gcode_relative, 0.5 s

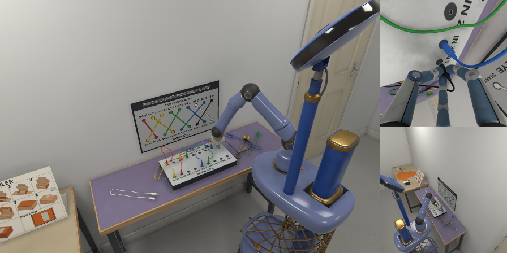R 535 100 82, 43 -40 -81, 71 -41 58, 8, tips 0 -9 145, 13 6 147, -11 4 147. Base. Camera -480 987 1157, 69 -45 -57, -58 -81 -6

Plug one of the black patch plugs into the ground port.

G91 G1 X0.4 Y-0.6 Z-5.8 A0.0 B0.0 C0.0 S0.0
M100 (thumb) 0.0 2.7 -1.0
M100 (index) -1.5 -0.8 -1.1
M100 (middle) 2.8 -1.0 -1.0
